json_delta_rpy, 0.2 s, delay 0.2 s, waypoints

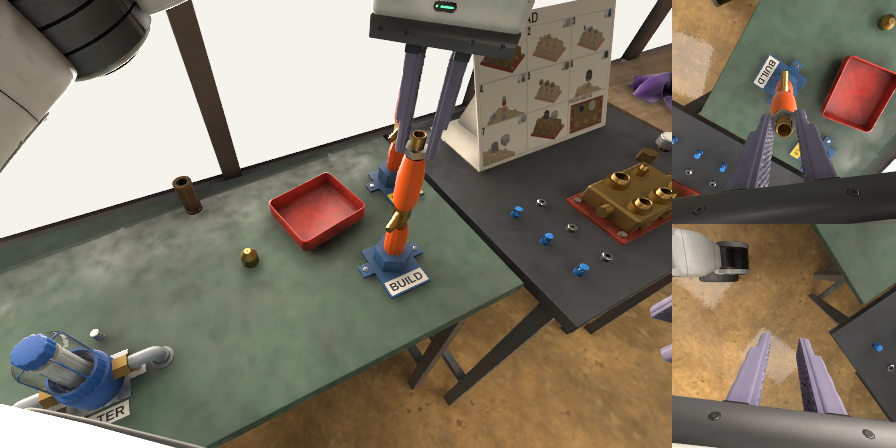R 320 -257 219, 0 0 -100, 99 -14 0, 30. L 492 -12 258, 0 0 -100, 19 98 0, 25. Base. Head 12 50. Camera 145 16 504, 63 13 -77, 21 -98 0

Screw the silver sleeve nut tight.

{"right": {"position": {"x": -0.6, "y": 0.7, "z": 0.0}, "rotation": {"roll": 0.3, "pitch": -0.1, "yaw": -0.1}}, "left": {"position": {"x": -0.4, "y": -0.1, "z": 0.4}, "rotation": {"roll": 0.0, "pitch": 0.0, "yaw": -29.6}, "grip": 0.29}, "base": {"forward": -0.3, "left": -0.1, "turn_left": -0.1}}
